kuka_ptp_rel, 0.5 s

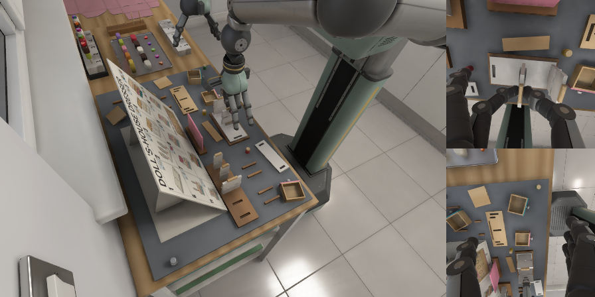R joints 134 45 -132 122 -68 21 -21, 453 -256 1004, 0 0 -100, -100 -2 0, 126, tips 0 -75 145, 23 74 147, 0 74 147, -23 74 147. L joints 107 7 -113 105 -68 10 -82, 447 1 900, 1 5 -100, 2 -100 -5, 1, tips 0 10 144, 23 -79 145, 0 -8 146, -23 -89 140. Torso joints 718. Base. Camera 747 492 1471, -29 -51 -81, -89 44 5

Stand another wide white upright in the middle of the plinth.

R: PTP_REL {A1 -0.03, A2 -0.05, A3 0.01, A4 -0.01, A5 0.02, A6 -0.01, A7 0.03}
L: PTP_REL {A1 -0.62, A2 -1.38, A3 -0.85, A4 -0.69, A5 -0.47, A6 -0.79, A7 0.44}
L: GRIP(0.3)
